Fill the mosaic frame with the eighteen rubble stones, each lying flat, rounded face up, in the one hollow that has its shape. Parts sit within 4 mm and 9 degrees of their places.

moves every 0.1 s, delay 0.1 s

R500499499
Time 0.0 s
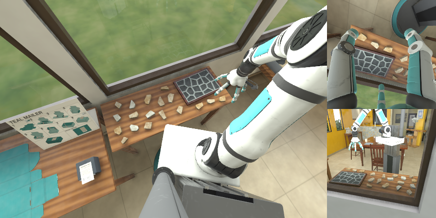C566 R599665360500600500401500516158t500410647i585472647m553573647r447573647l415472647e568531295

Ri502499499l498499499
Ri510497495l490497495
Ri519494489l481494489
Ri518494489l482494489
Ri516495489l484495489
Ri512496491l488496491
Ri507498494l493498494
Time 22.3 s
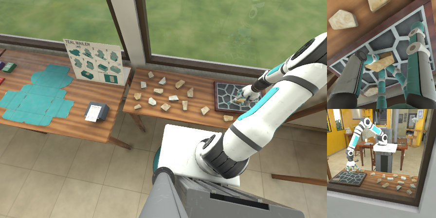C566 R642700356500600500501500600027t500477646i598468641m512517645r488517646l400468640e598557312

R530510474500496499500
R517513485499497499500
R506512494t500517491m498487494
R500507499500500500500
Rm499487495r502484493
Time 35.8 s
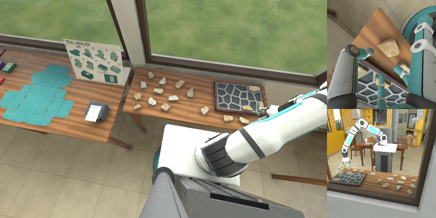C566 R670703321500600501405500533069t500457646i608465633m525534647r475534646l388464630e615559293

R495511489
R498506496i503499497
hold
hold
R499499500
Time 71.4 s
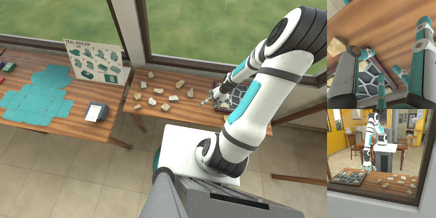C566 R587700355501600500501500600065t500459646i608465634m523532646r476533647l395466636e574545315

R437499507500493501500i503499497
R437500507500493501500i502499498l497499497
R437500507500492501500
R438499507500492501500l499500499
R438499508500493501500
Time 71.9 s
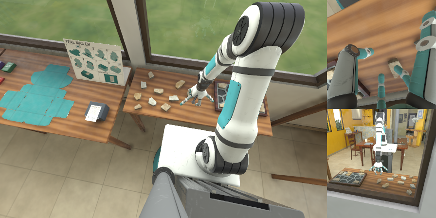C566 R550700360501600500486500599069t500457646i612463630m525534646r475534647l388463629e550544319

R437499508500493501500
R437499508500493501500
R437500507500493501500
R437500508500493502500
R438499508500493502500
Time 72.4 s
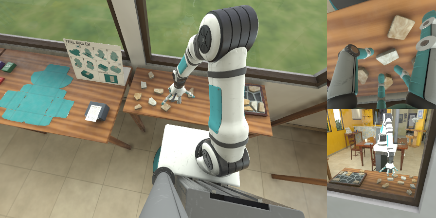C566 R519700363501600500474501597069t500457646i612463629m525534646r475534647l387463629e534546319

R438499508500492501500
R437499508501492501500
R437499507500493501500
R438499507500493501500
R438499508500493501500
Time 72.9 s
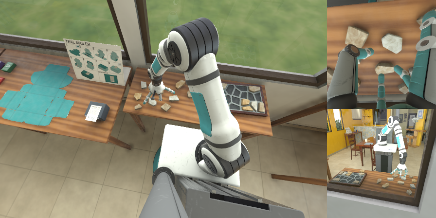C566 R485700368501600500461501592069t500457646i612463629m525534646r475534647l387463629e517553318

R438499507500493501500
R440501507500493501500
R448509506501494501500
R458516505501495501500
R475517503500497501500
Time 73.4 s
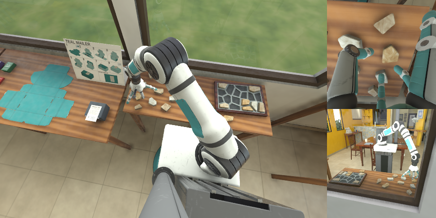C566 R452704372501600500449500586069t500457646i612463629m525534646r475534647l387463629e499569318

R489514501
R498507499
hold
hold
R501499499
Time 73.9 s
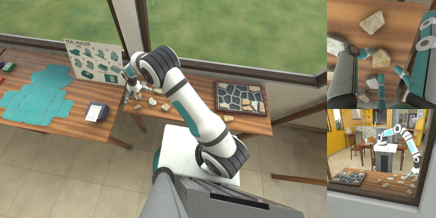C566 R448708372500600500448500586069t500457646i612463629m525534646r475534647l387463629e497573319

hold
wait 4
R501505498t500503500m498498500r502497500
R501512497t500504500m497496500r503496500
R500513498t500504500r503496500
R500510499t500504500m497496500r503496500
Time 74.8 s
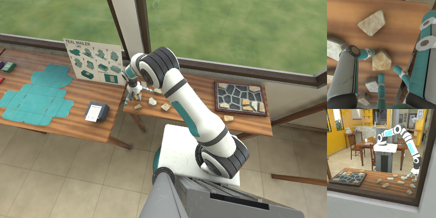C566 R449711372500600500449500586063t500460646i612463629m523532646r477532647l387463629e497574319

Rt500504500m497496500r503496500
R501500499t500504500r503496500
Rt500504500m497496500r503496500
Rt500500501m500499500r501500500
Rt500506498i499501501m497495498r504495498l502501502
Rt500513494i494502505m493491495r507491495l505501504
Rt500518492m490487494r509487494l506502505
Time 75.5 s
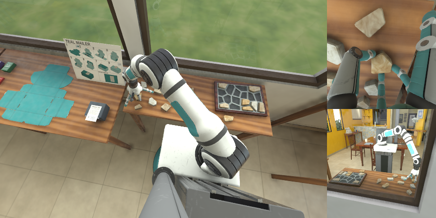C566 R449714372500600500448500586053t500465647i612464630m521528646r480527647l388464630e496577320

Ri494502505r509487494l506502505
Ri494502505l506502505
Ri494502505l506502505
Ri503499497l497499497
Ri503499497l496499497
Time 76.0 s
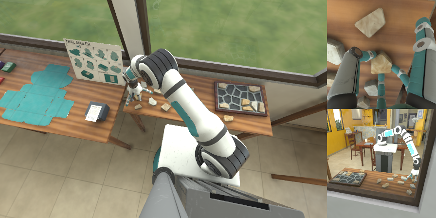C566 R449714372500600500448500586051t500466646i603467637m520527646r480527646l397466637e496577320

Ri503499497l496499497
Ri504499496l496499496
Ri505498495l497499497
Ri505498495l497499497
Rr510487494l497499497
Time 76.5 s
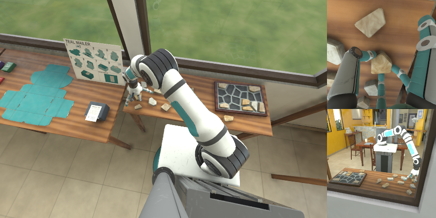C566 R449714372500600500448500586051t500466646i608465632m520527646r480527646l391465632e496577320

hold
hold
hold
R501489499
R502478499
R509468499501497500500
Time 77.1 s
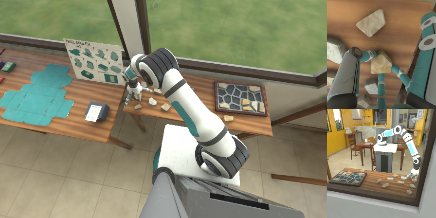C566 R449711371500600500448500586051t500466646i610464630m520527646r480527646l388464629e497576319

R521466500500495500500
R537475501500491500500
R552488502500487500500
R561496502500485500500
R564498502500485500500
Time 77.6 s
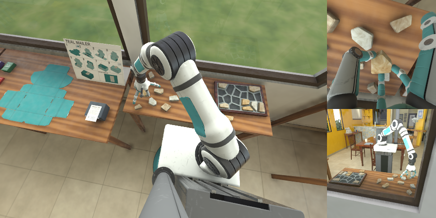C566 R467700373499600500435499576051t500466646i610464630m520527646r480527646l388464629e506561318

R565498502500484499500
R565498502500484499500
R565498502500484499500
R565499501500484499500
R564499502500484499500
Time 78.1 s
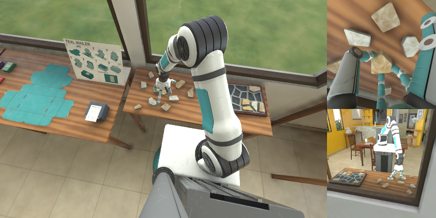C566 R501699375499600500415500553051t500466646i610464630m520527646r480527646l388464629e523553321

R564499502500484500500
R565498502500484500500
R565498502500484499500
R564498502501484499500
R564499502501484499500
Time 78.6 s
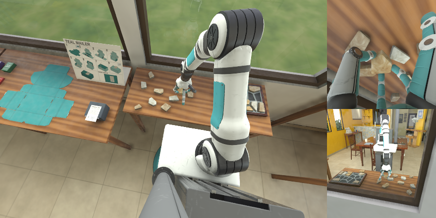C566 R536700376499600500403499526051t500466646i610464630m520527646r480527646l388464629e541550324

R565499502500484499500
R565499502500484499500
R565498503500484499500
R565498503500484499500
R565499502500484499500
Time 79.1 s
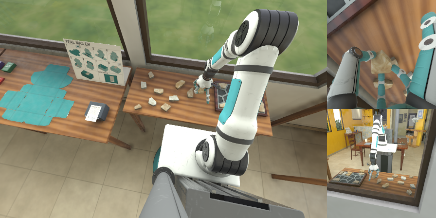C566 R574700379499600500400499493051t500466646i610464630m520527646r480527646l388464629e564551324

R565499502501484500500
R564499503501484500500
R562500502500485499500
R553506501500487499500
R541512501500490499500
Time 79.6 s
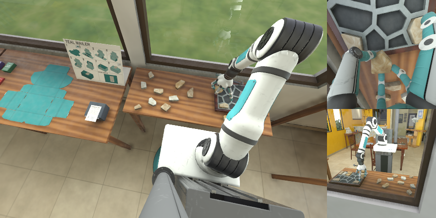C566 R607701380499600500406499465051t500466646i610464630m520527646r480527646l388464629e581558324

R523514501500494499500
R509512500
R502507499
hold
hold
